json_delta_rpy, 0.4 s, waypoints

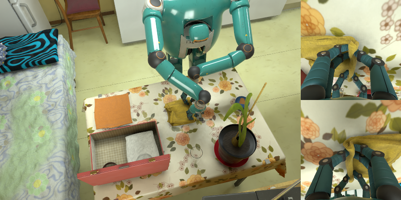R 504 -103 23, -11 -9 -99, 1 -100 9, 3, tips 0 -10 145, 12 11 146, -12 9 146. L 398 -104 22, 14 -9 -99, 1 100 -9, 4, tips 0 12 145, 12 -10 145, -12 -7 146. Base. Camera 1165 -416 1290, -55 6 -84, 18 98 -5

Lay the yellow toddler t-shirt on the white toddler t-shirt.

{"right": {"position": {"x": 0.2, "y": -2.4, "z": 10.7}, "rotation": {"roll": 0.6, "pitch": -0.1, "yaw": 0.0}, "grip": 0.00, "thumb": {"thumb_x": 0.0, "thumb_y": 29.7, "thumb_z": -18.7}, "index": {"index_x": 0.0, "index_y": -21.6, "index_z": -10.3}, "middle": {"middle_x": 0.0, "middle_y": -23.0, "middle_z": -12.0}}, "left": {"position": {"x": 0.3, "y": -0.8, "z": 10.5}, "rotation": {"roll": 0.2, "pitch": 0.2, "yaw": 0.1}, "grip": 0.00, "thumb": {"thumb_x": 0.0, "thumb_y": -28.5, "thumb_z": -17.1}, "index": {"index_x": 0.0, "index_y": 19.2, "index_z": -9.3}, "middle": {"middle_x": 0.0, "middle_y": 23.1, "middle_z": -12.7}}, "base": {"forward": 0.1, "left": 0.2, "turn_left": 0.0}}
